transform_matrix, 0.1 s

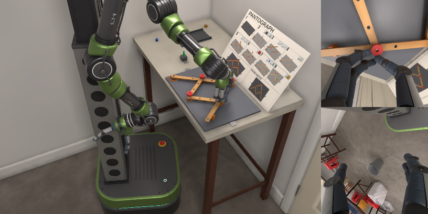R -79 -241 717, -53 -11 -84, 85 -6 -52, 126, tips 0 -75 146, 12 74 147, -12 74 147. L 428 -140 855, 10 2 -99, 66 74 8, 0, tips 0 9 142, 12 -15 146, -12 -2 143. Base. Camera 125 -1244 1869, 1 73 -69, 100 -6 -4
right matrix: -0.008 0.851 -0.525 -0.079 0.993 -0.057 -0.108 -0.241 -0.122 -0.522 -0.844 0.717; gripper: 0.126; thumb: 0.000 -0.075 0.146; index: 0.012 0.074 0.147; middle: -0.012 0.074 0.147
left matrix: -0.742 0.663 0.099 0.428 0.668 0.744 0.019 -0.140 -0.061 0.080 -0.995 0.855; gripper: 0.000; thumb: 0.000 0.009 0.142; index: 0.012 -0.015 0.146; middle: -0.012 -0.002 0.143
base: 0.000 0.000 0.000

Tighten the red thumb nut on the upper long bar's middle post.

right matrix: -0.008 0.852 -0.524 -0.082 0.992 -0.058 -0.110 -0.240 -0.124 -0.520 -0.845 0.718
left matrix: -0.233 0.967 0.101 0.418 0.973 0.232 0.023 -0.134 -0.002 0.104 -0.995 0.854; thumb: 0.000 0.007 0.142; index: 0.012 -0.008 0.144; middle: -0.012 0.000 0.143
base: -0.001 0.000 0.000
